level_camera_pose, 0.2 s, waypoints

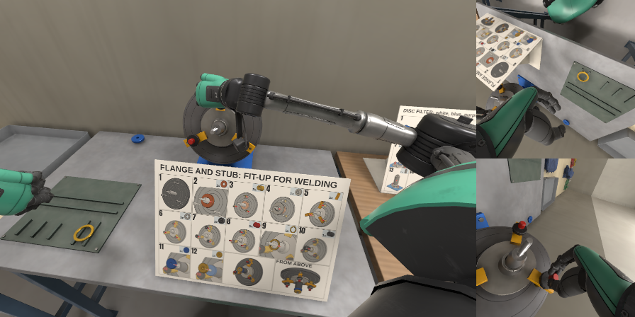R -55 253 540, 10 40 91, -99 -1 12, 7, tips 15 35 125, 24 54 125, 6 60 126, -10 43 56, -22 42 51. L -433 323 273, -46 47 75, -74 -67 -4, 30, tips 15 -24 124, 23 -69 125, 7 -69 125, -10 -40 66, -21 -39 60. Base. Head -29 40. Camera 566, 1 66 75, 100 -1 0
R486563385510540591401499512007t500500500i500500500m500500500r500500500l500500500 L392581318454547575426433496030t500500500i500500500m500500500r500500500l500500500 B500500500 E500500

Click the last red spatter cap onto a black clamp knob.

R486564386510540591401499512000t499509498i500499500m500491496 L392581318454548575425433497030r500500499 E501500
